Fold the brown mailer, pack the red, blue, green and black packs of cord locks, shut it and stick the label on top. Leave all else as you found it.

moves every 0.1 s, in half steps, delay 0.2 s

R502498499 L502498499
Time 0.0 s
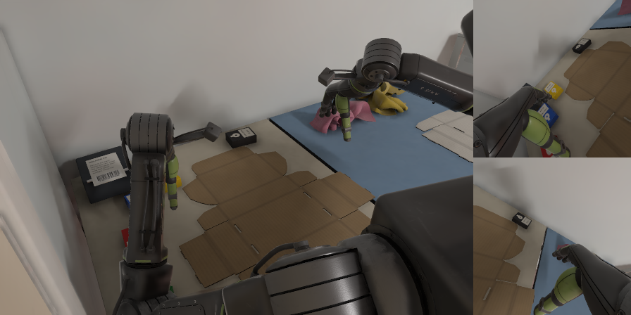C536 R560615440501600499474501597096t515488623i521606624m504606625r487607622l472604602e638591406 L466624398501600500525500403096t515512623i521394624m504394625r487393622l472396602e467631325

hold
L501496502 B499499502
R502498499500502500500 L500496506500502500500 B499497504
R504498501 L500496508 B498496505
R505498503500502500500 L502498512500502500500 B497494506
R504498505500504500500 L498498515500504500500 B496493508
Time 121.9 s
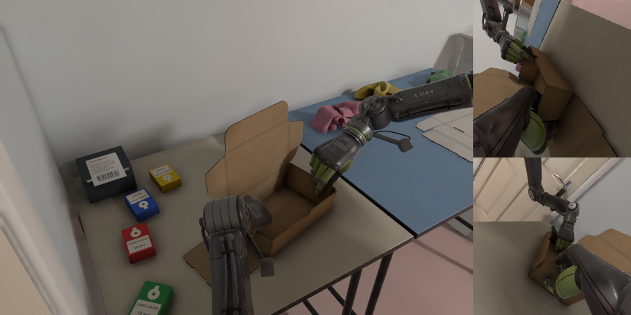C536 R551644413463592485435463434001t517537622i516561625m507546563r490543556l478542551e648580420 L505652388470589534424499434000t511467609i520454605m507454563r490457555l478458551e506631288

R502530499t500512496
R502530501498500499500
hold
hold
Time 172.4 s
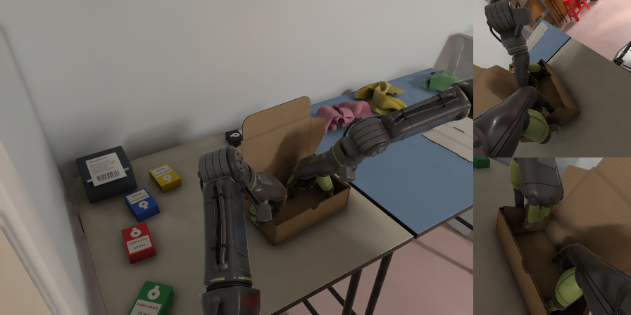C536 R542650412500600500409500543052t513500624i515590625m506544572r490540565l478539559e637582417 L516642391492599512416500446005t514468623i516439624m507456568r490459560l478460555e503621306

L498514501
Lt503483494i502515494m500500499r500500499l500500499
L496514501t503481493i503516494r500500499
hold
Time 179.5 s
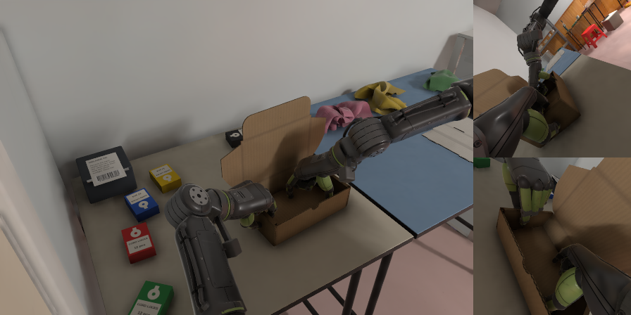C536 R542650412500600500410500543052t512500624i514590625m506544572r490540565l478539559e637582417 L515644391524591533419538455002t514467623i518446622m507454562r490457556l478459551e507628301

L511536507
L511542507
L511546507
L511548507
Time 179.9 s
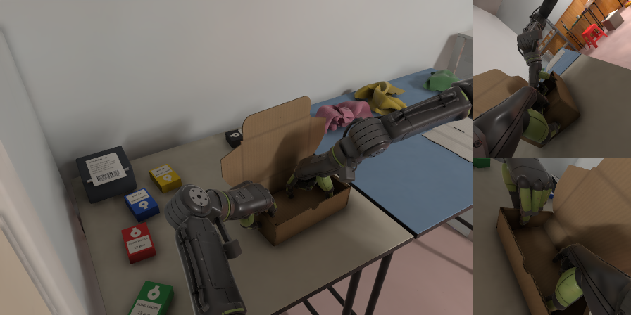C536 R542650412500600500410500543052t512500624i514590625m506544572r490540565l478539559e637582417 L515644391524591534420539455002t514467623i518446622m507453562r489457556l478458551e507628301

L511548509
hold
hold
hold
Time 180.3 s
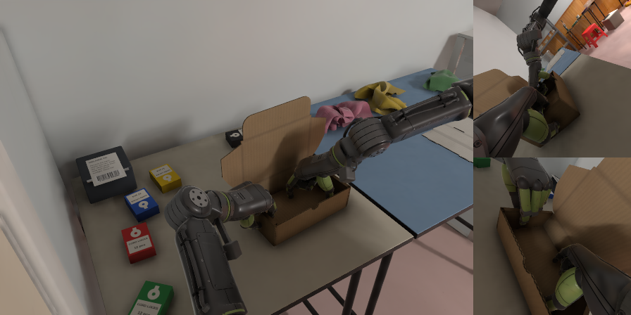C536 R543650412500600501410500543052t512501624i514591625m506544572r490540565l478539559e637582417 L515644391524591534420539455001t514466622i518446622m507453562r489457556l478458551e507628301

hold
hold
hold
L511542507
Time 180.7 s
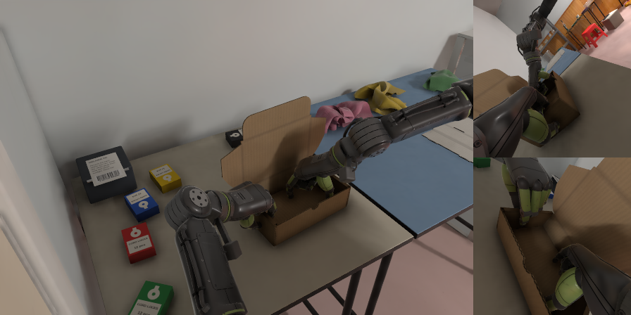C536 R543650412500600500410500543052t512500624i514591625m506544572r490540565l478539559e637582417 L515644391524591534419539455001t514466622i518446622m507453562r489457556l478458551e507628301

L508536506
L505524503
L502510501495500497500
L500502500
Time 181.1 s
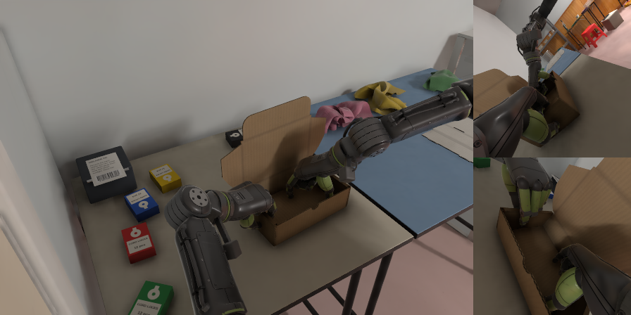C536 R542650412500600500410500543052t512500624i514590625m506544572r490540565l478539559e637582417 L515644391524591534419538455001t514466622i518446623m507453563r489457556l478458551e507628301

L500494500t503480492i501514493
L500492500t503483494i501512494
R511534501 Lt502488496i501509496
R511528501500498500500 Lt501496499i501503499
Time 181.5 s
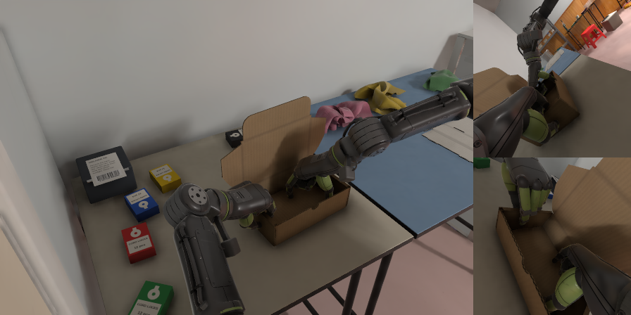C536 R542650412500600500409500542053t513499624i515589625m506544572r490540565l478539559e637582417 L515644391525592532419537454000t514465622i516445623m507454563r489457556l478458551e507628301

R511518503 L500490500t500501500i501499500m500499500
R511500503502496499500 L500484500501498502500t500503500i500497500
R513478502502494501500e512482505 L500478500497498505500t500500499i501500500
R518446503m500500501e523464506 L502464499493498511500t500502500i500499500e498492501
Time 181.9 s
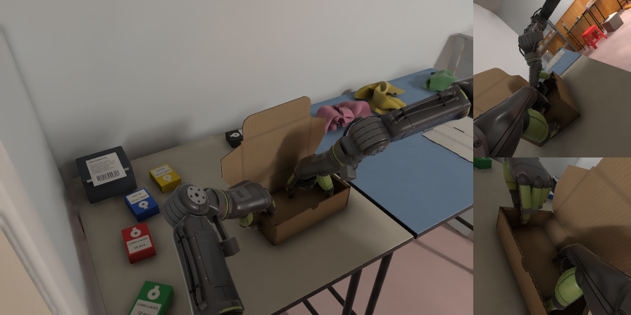C536 R543650412500600500409500541051t516502625i515591625m506544572r490540565l478539559e638581418 L515642391525591532420538454004t514467623i517442624m507454563r489457556l478458551e506627300

R521420502501498502500t500500499i500501500m500500502r500500501l501500501e526452504 L505448496490498516500t500507501i500494501m500501502r500501501l500501501e477466507
R525410501 L505436490489498518500t501518502i499481502m500501505r500501502l501503503
R521426500t500499500 L503446489491496517500i499482501m499500506r500502506l501503505
R510462499 L504474493t501511501i499487501m499500506r500501504l501501506
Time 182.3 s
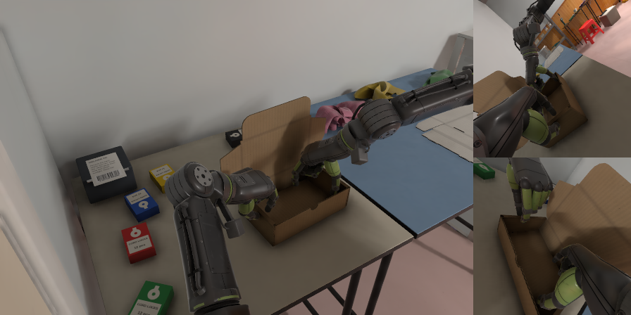C536 R546638413500600501408499539050t515503624i515591625m506544574r490540565l479539559e642575419 L514634390516595527418528451010t514471623i517438624m507454564r490458556l478458551e504624301

L501494498t500505500m500501505l501500504
Li499498500m500502504r501502503l501500503
Lt500501500i499499500m500501503r501502503l500500502
Lm500501502r500501503l500500502
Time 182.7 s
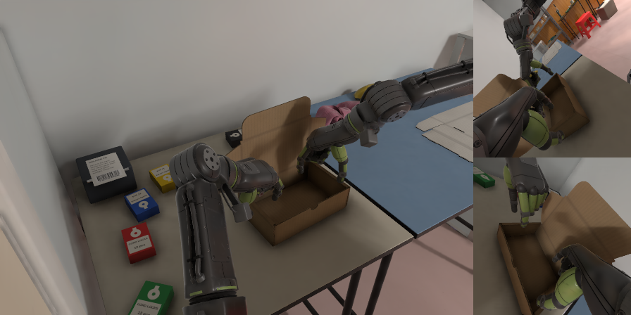C536 R548631413500600501408499539051t515502625i515592625m506544574r490540566l479539560e645570419 L514629389510596525417522449032t515486624i516421626m506455572r490459561l479461557e501619302

R504496499 L504496499
R504492499 L503494497501500502500r500499501
R504490499 L501492498r500499501
R506488498 L501490498499500502500r500499501
R508484498501500502500 L503488495499500502500t500504500i500496500
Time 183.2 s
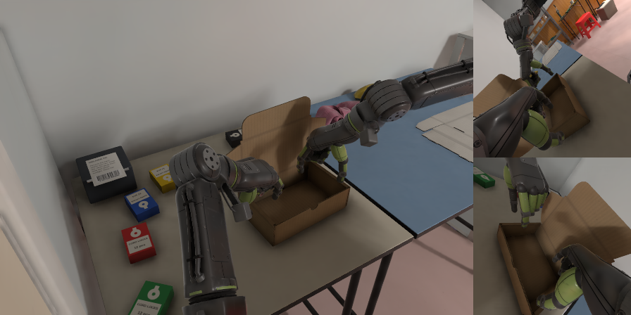C536 R548630413500600501408499539051t515502625i515592625m506544574r490540566l479539560e646570419 L514629389510596525417522449033t515486624i515420626m506457574r490460565l478461559e501619302

R510476499 L505480490498500507500r500500501
R510472499 L505474488499498509500
R506480500 L504482493
Li500499500
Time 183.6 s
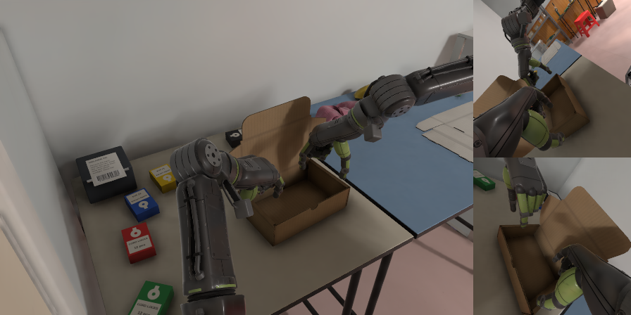C536 R549627413499600501408499539051t515502625i515592625m506544574r490540566l479539560e647568419 L514626388507597524416519449037t515489624i515417626m506457574r490460566l478461559e500618301

R502498499
hold
hold
hold
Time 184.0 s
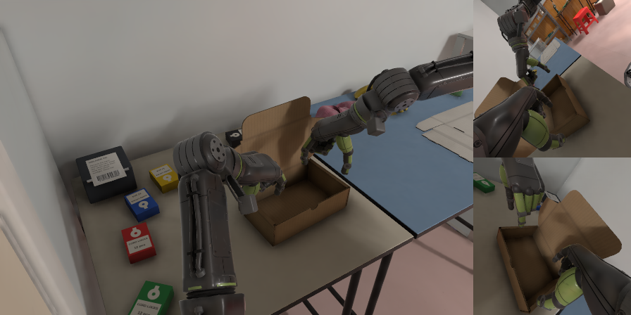C536 R550625413499600501408499539051t515502625i515592625m506544574r490540566l479539560e648567419 L514624387505597524416517448039t515490624i515416626m506457574r490460566l479461559e499617301

L503496497
L505496496
R502496499
hold
hold
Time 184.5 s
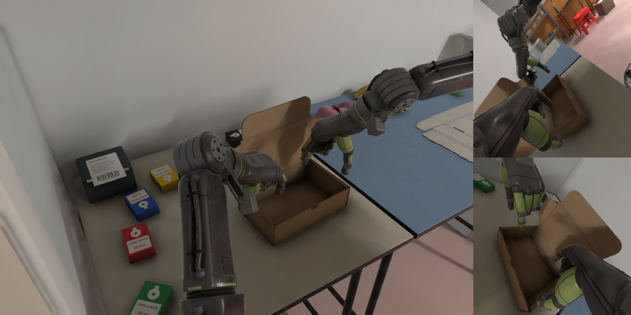C536 R550625413499600501408499539051t515502625i515592625m506544574r490540566l479539560e648567419 L515624387505597524416517448039t515490624i515416626m506457574r490460566l478461559e499617301

hold
Lt500501500i500499500
Lt500504501i501495501m500499508r500501503
Lt500511501i503487501m498490530r500502517l501503510
Lt500517499i505486499m498462546r497482545l500495533
Lt500516498i505487498m498441539r496449552l496466547
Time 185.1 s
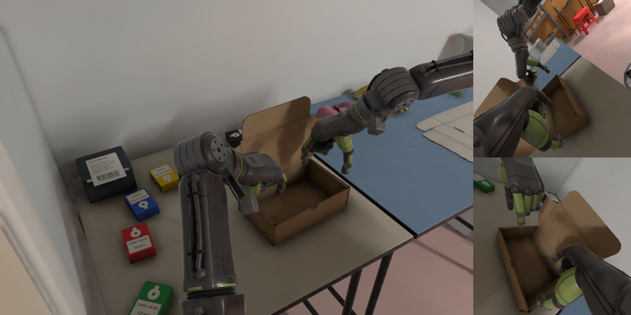C536 R550624413499600501408499539051t515502625i515592625m506544574r490540566l479539560e648567419 L515624386505597524416517448042t515492624i515414626m506457576r490460567l479461559e499617301

Lt500511498i503492498m500449518r496438534l491437531
Lm500476502r500456509l492446509
Lm500491499l498471495
Lr501490498l501491496
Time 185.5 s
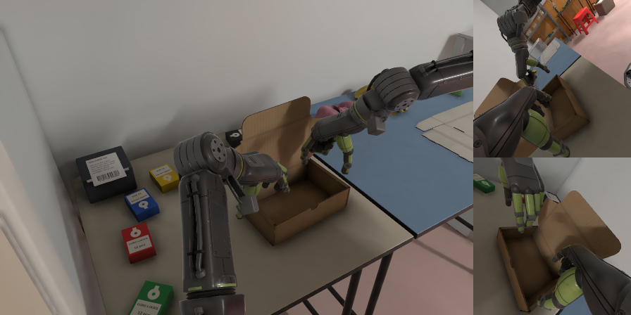C536 R550624413499600501408499539051t515502625i515592625m506544574r490540566l479539560e648567419 L515624386505597524416517448096t515511623i520398625m504403626r486416624l475428609e499617301

Ll501495498
Rt500498500i501503500m499500507r500500503 Ll500496498
Rt500493500i503507501m499507528r499499520l501496509
Rt500489499i505509500m498534545r497520547l499505533
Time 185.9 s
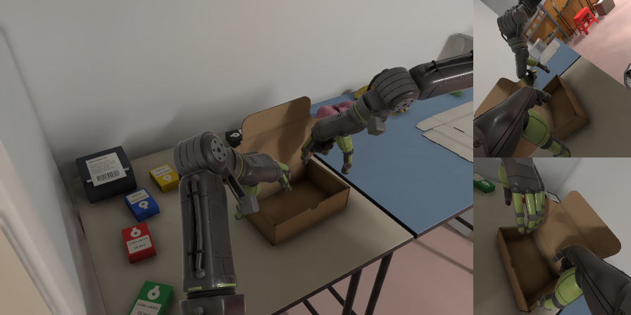C536 R550624413499600501408499539051t515502625i515592625m506544574r490540566l479539560e648567419 L515624386505597524416517448096t515512623i521396625m504394625r487394622l472398604e499617301

Rt500489499i505509499m499556540r496548551l495534547
Ri502506498m500553520r498560532l491564531
Ri501504499m499527504r500546508l493554510
Rt500499500m499511500r501521499l498528496
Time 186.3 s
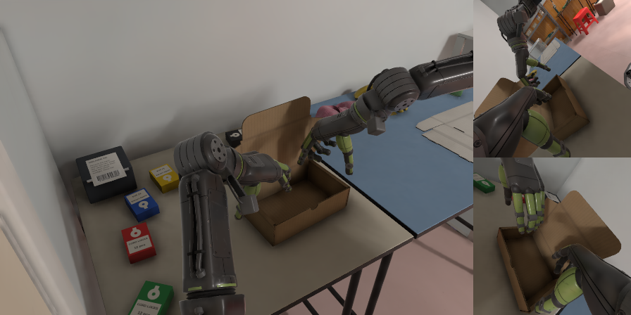C536 R550624413499600501408499539082t515491624i520602625m505575621r488559614l478545595e648567419 L515624386505597524416517448096t515513623i521396625m504394625r487393622l472396602e499617301

Rm499504500r500510498l501509496
Rl501506497
hold
R503498497 L503498497500502500500 B501499501
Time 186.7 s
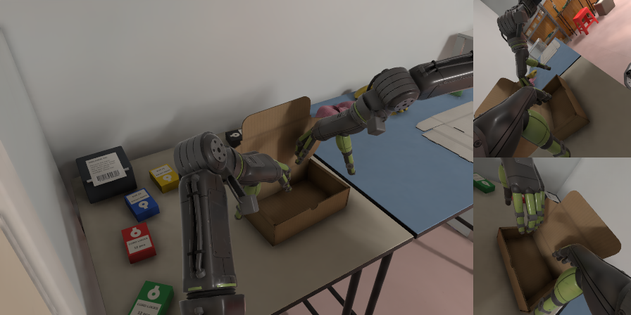C536 R550624413499600501408499539096t515488623i521605624m504605626r487604622l472600605e648567419 L515624386505597524416517448096t515513623i521396625m504394625r487393622l472396602e499617301

R505498496 L505498496 B502498503
R509498495500502500500 L506498498500502500500 B503497505
R511500495498504501500 L508498500501502502500 B504496507
R512498492498504501500 L510496497501504502500 B505494509
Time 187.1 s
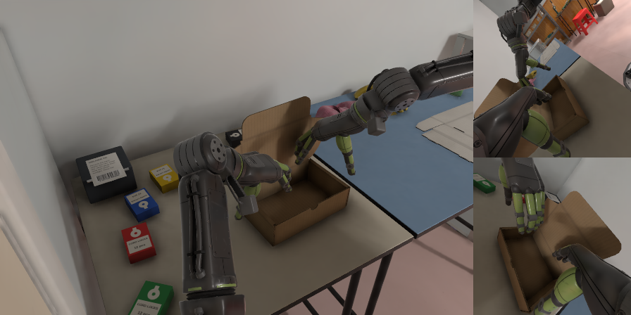C536 R550624413499600501408499538096t515488623i521606624m504606626r487607622l472603603e648567419 L515624386505597524416517449096t515513623i521396625m504394625r487393622l472396602e499617301

R512498492500504500500 L510498497500504500500 B506493510
R514498491500504500500 L511498496500504500500 B507492511
R518498490500506500500 L511498496500506500500 B508492512
R519498488500506500500 L511498495500506500500 B509491514
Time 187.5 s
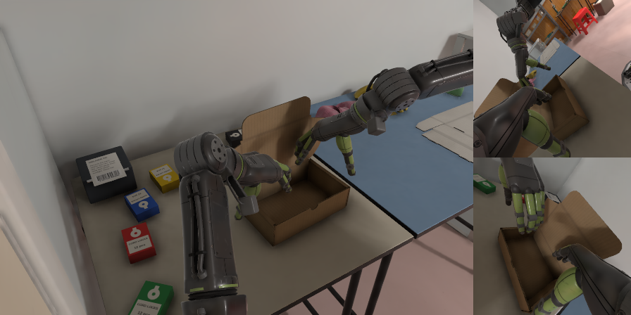C536 R550624413499600500408499539096t515488623i521606624m504606626r487607622l472603603e647567423 L515624386505597524416517448096t515513623i521396625m504394625r487393622l472396602e500617301

R519498486500506500500 L513498494500506500500 B510490515
R519500486500506500500 L515498493500506500500 B510489517
R521498485500506500500 L515498495500508500500 B511489517
R521498485500508500500e506492500 L515498493500508500500 B511488518
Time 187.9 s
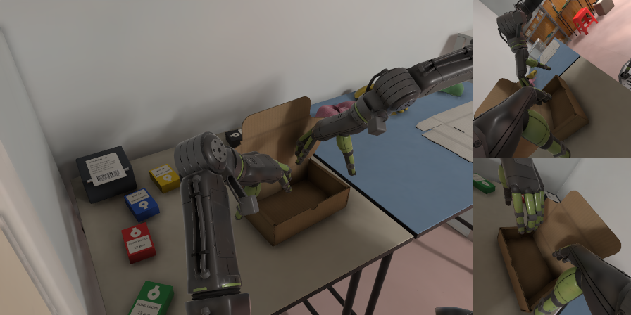C536 R550624413499600500408499539096t515488623i521606624m504606626r487607622l472603603e645567430 L515624386505597524416517449096t515512623i521396625m504394625r487393622l472396602e502617302

R521498485500508500500e506492500 L515498493500508500500 B511488518
R522498485500508500500e506494500 L515498493500508500500 B511488518
R522498485500508500500 L517496493500508500500 B512488518
R522498485500506500500 L515496493500506500500 B512488518
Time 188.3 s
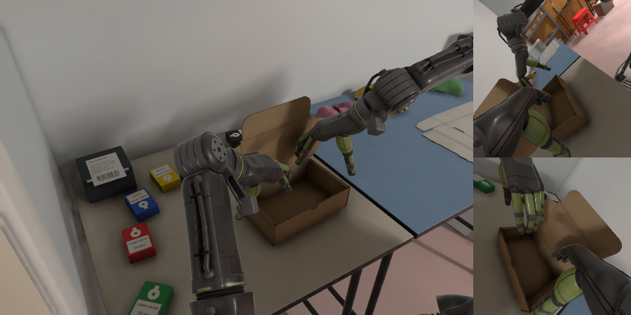C536 R550624413499600500408499539096t515488623i521606624m504606626r487607622l472603603e641566438 L515624386505597524416517449096t515512623i521396625m504394625r487393622l472396602e504618302

R521498485500506500500 L513498496500506500500 B511488518
R520498483500508500500 L515498495500506500500 B511489517
R520498483500508500500 L515498493500508500500 B511489517
R519498486500506500500 L513498494500508500500 B510490516
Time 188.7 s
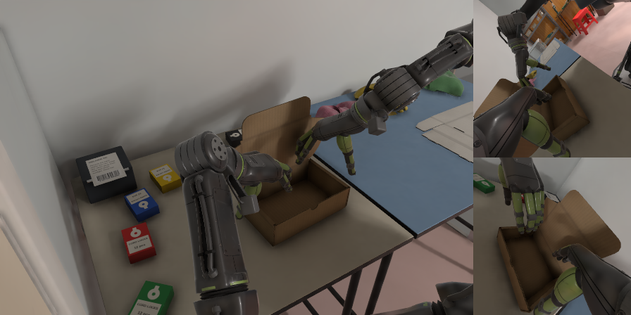C536 R550624413499600500408499539096t515488623i521606624m504606626r487607622l472603603e637565446 L515624387505597524416517449096t515512623i521396625m504394625r487393622l472396602e506618303

R517498488500504500500 L511498495500506500500 B509490515
R517498488500504500500 L513496494500504500500 B509491514
R515498489500506500500 L511498495500504500500 B508491513
R514498490500506500500 L509498495500504500500 B507492511
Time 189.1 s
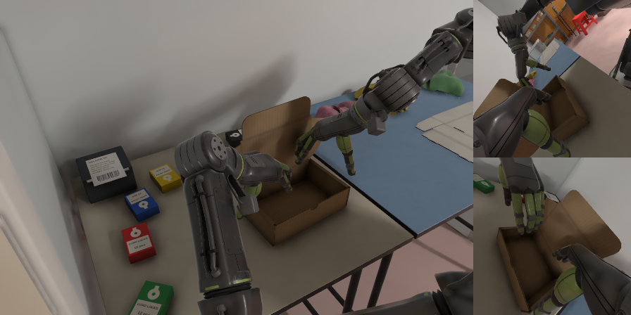C536 R550624413499600500408499539096t515488623i521606624m504606626r487607622l472603603e632565453 L515624387505597524416517449096t515512623i521396625m504394625r487393622l472396602e507618304

R512498490 L509498495500504500500 B506494510
R510498493500502500500 L507498496500504500500 B505495508
R508498493500502500500 L505498496 B504496507
R506498494500502500500 L506498498500502500500 B503497505
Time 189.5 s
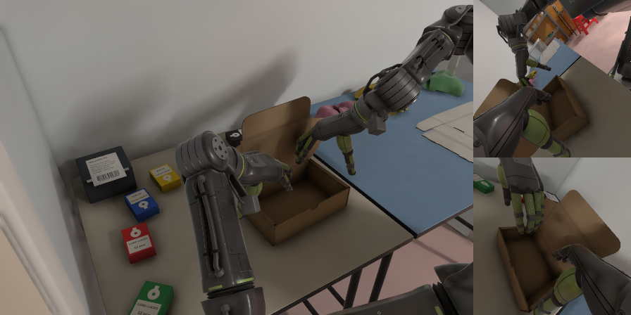C536 R550624413498600500408499539096t515488623i521606624m504606626r487607622l472603603e627565458 L515624387505597524416517448096t515512623i521396625m504394625r487393622l472396602e509619304

R505498496 B502498503
hold
hold
hold
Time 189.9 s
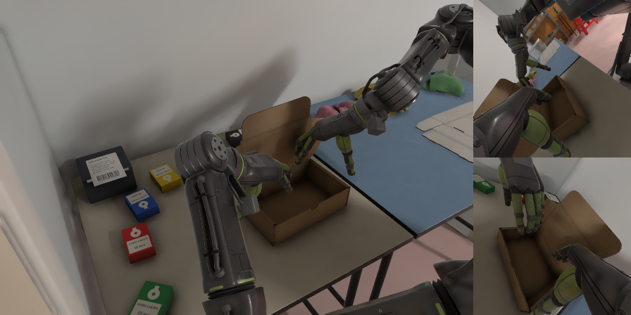C536 R550624413499600500408499539096t515488623i521606624m504606626r487607622l472603603e625565460 L515624387505597524416517449096t515512623i521396625m504394625r487393622l472396602e509619305

R515504508500504500500 L496500495500494500500
R534510521501508502500t500503501r500497500l500499501 L491500490499486498500
R557518537501512502500i500498501m500498500 L485502486497476497500
R574522549502516501500t500504501i500495501m500496500r500495500l500498501 L480504481497470497500t500499500i500501500m500501500r500502500l500501501
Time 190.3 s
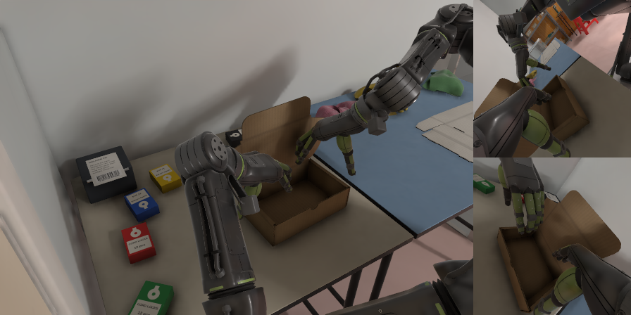C536 R551625414499600500408499539096t515488623i521606624m504606626r487607622l472603603e626565460 L515624386505597524417517447096t515512623i521395625m504394625r487393622l472396602e509619304

R580526557502518501500i500496501m500496500e589520519 L476506478497466497500t500494502i500503501m500502501
R575526561501520502500t500505501m501500500r500496500l500497501e594520513 L474506477497464497500t500498501i501500500m500501500
R553522571501520502500t500510502i500496501m500499500l500498501e585520505 L472506477499462496500m500501500
R530516583502520501500t500504500i500495500m500496500r500496500l500501500e571514501 L472504477499462496500t500499500i500497499m500499500r500502500l500501501
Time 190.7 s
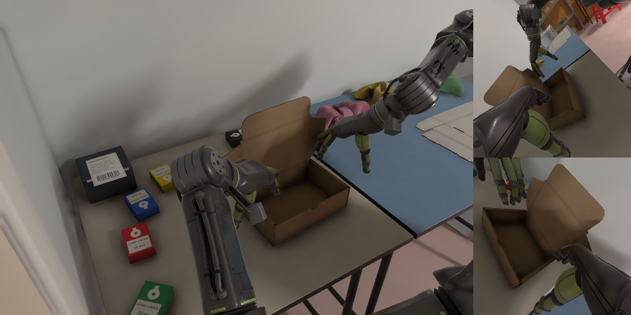C536 R565629423497600502413497549094t516492624i521601625m504602626r487602622l472601604e642569464 L510626383503597523430518431096t515511623i521399626m504395625r487395622l472397603e510620296

R508512594502520501500l500498501 L472506477497464497500t500494502i499500500m500501500
R493506599502520501500t499500499i500498500m500496500r500496500l500496502 L472504477497464497500t500499500i500498499m500501500
R486500596502520501500i500498500m500496500l500499501 L474506477497464497500t500501500i500499500m500503500
R478488586503518503500t500504500i500496500m500496500r500495500l500496502 L474506477497464497500t500501500i500501500m500504500r500502500l500501500
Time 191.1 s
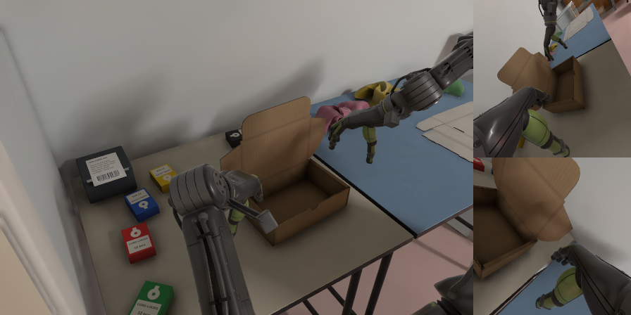C536 R572634441496600503421495562084t516498625i521596626m504599626r487597622l472600605e658573465 L504627378499598521453518414096t515507624i521398626m504395625r487397622l472398604e512620287

R463466564503518503500t500504500m500496500r500495500l500498501 L472506477497464497500t500496501i500499500m500501500
R450446541503520503500i500497500m500495500l500496502e450470501 L472506477499462496500t500499500i500501500m500502500
R448442522503518503500t500501500i500501500m500499500r500499500l500497501 L472506477499462496500t500497501i500501500
R457450511502512501500t500505500i500497500m500499500 L473506475497464497500t500500499i500503500m500503500r500502500l499498499
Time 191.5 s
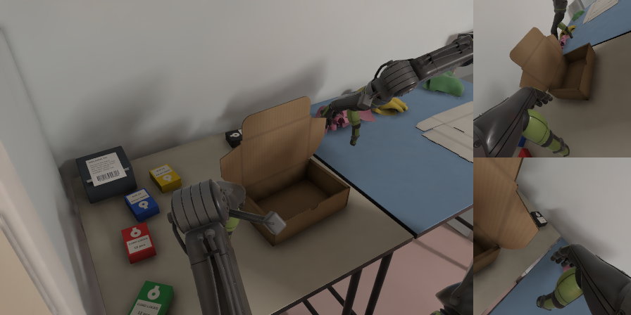C536 R567632459496600505431493572077t515502625i521592626m504594626r487592622l472595607e658573465 L497629373497598518478517404093t515507625i521399626m504398625r487399622l473402606e514620279

R476468503501508502500t500501500i500500499 L474504477497464497500t500497500i500501500m500501500
R492484500t500505500i500497500m500497500 L475504479497464497500t500500499m500502500
R500496500t500498500i501500500m500498500l500499500 L475506479497464497500t500497501i500502500m500502500
Ri501500500l500501500 L475504479497464497500t500499500m500503500r500502500l500499500
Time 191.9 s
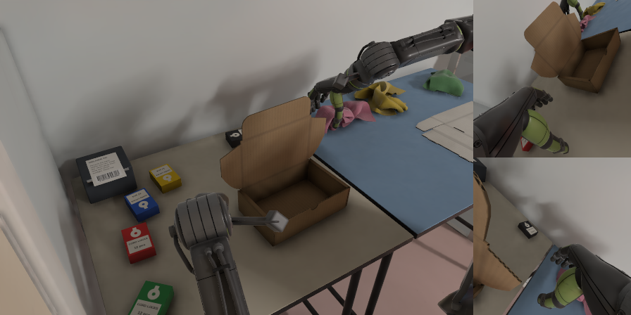C536 R558622463495600507439492579071t515505625i521590625m504592626r487591622l472592608e649567465 L491631368495599515506516401088t515504625i521402626m504401625r487400622l473403606e516618273

Ri500501500l500501500 L472504477497464497500t500496500i500501500m500501500
L472506477497462497500t500501499i500500499m500501500r500502500
L472506477497462497500t500498500i500502500m500502500
L475506479497464497500t500500499r500503500l500501501
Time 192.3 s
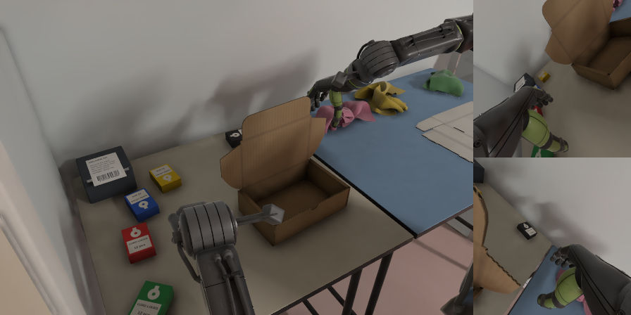C536 R558621463494600507439491579071t515504625i522590625m504590626r487591622l472593608e649567465 L485632363494599511533513406083t515501625i521403626m504403625r488402622l472403606e517617270

L474504477497464497500t500495500r500502500
L474504477499464496500t500501500i500499500
L472504477497464497500i501500500m500501500
L473506479497464497500t500501500i500502500m500503500r500502500l499500500
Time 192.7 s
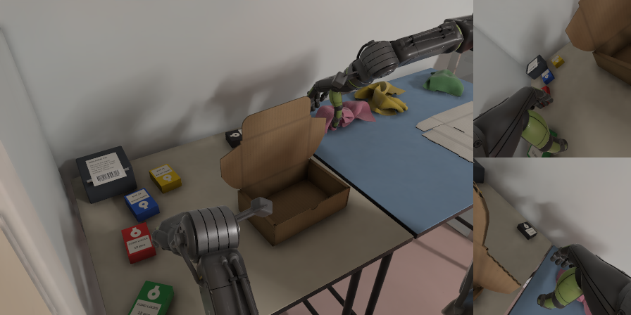C536 R558621463494600507439491579072t515504625i521591625m504590626r487591622l472593608e649567465 L479634359495600508558509419079t515499624i521405626m504405625r488405622l473404607e518617269

L473506479497462497500t500494500i500501500m500501500
L472506477497462497500t500498500i500502500m500502500
L474504477497464497500t500497500m500502500
L475506479497464497500t500499500i500503500m500503500r500503500l500501500
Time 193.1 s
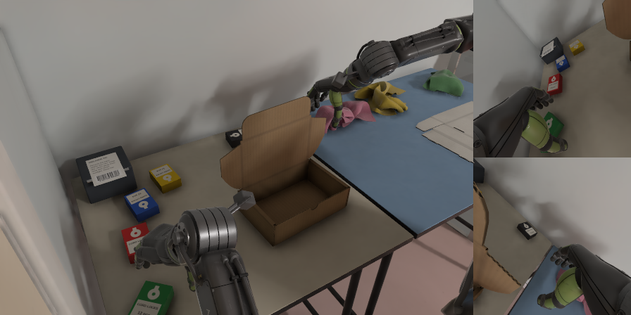C536 R558621463494600507439491579072t515504625i521591625m504590626r487591622l472593608e649567465 L471636353496600504580505441076t515497624i521406626m504407625r488406622l472407608e517618271

L475506479497464497500t500496500i500501500m500501500
L475504479497466497500t500500499i500502500m500501500
L480502483497474497500t500497500i500501500m500501500
L488500489499482498500t500502500
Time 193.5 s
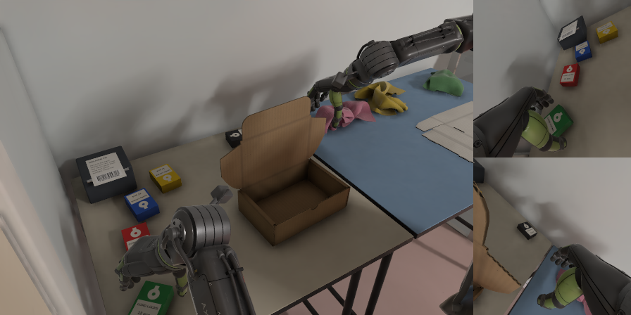C536 R558621463494600507439491579072t515504625i521591625m504590626r487591622l472593608e649567465 L466638349498600502592502461072t515496624i521408626m504409625r488409622l473410609e517619273

L496500493l499496499
L499498498500498500500
hold
hold
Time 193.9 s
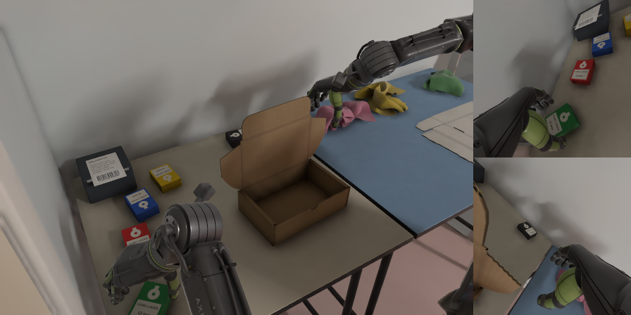C536 R558621463494600507439491579072t515504625i521591625m504590626r487591622l472593608e649567465 L463638346500600501597500475071t515496624i521409626m504410625r488409622l473411609e516620275

L502510499
L502524499
L500538500
L500542500500498500500
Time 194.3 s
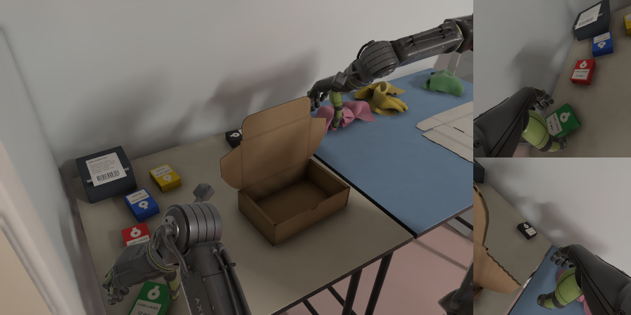C536 R558621463494600507439491579072t515504625i521591625m504590626r487591622l472593608e649567465 L463639347500600500597500475072t515497624i521409626m504410625r488409622l472408608e516620275

L502534499
L502520499
L502508499
hold
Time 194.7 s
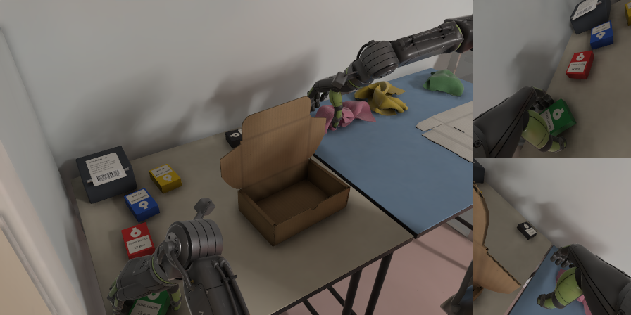C536 R558621463494600507439491579072t515504625i521591625m504590626r487591622l472593608e649567465 L462648347500600500597500476072t515497624i521409626m504410625r488409622l472408608e518623274

hold
Lt500495500i500503500m500505500r500505500l500505501
hold
Lt500495500i500503500m500505500r500505500l500506500
Lt500495500i500504500m500505500r500505500l500505500
